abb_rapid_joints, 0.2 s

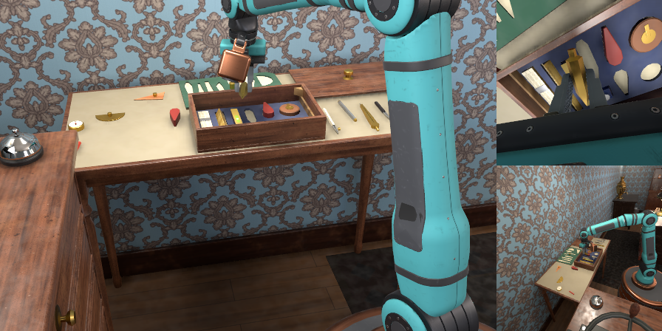R joints 0 11 98 1 71 -146, 752 4 94, 1 1 -100, -55 -83 -1, 21. Camera -411 651 688, 74 -42 -53, -50 -87 -2
MoveAbsJ [-0.2,10.5,98.4,0.5,70.6,-146.4], vmax, fine, tool0;
g_MoveTo 21.4;

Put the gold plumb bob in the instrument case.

MoveAbsJ [0.6,9.6,100.4,-0.2,69.7,-159.9], vmax, fine, tool0;
g_MoveTo 17.5;
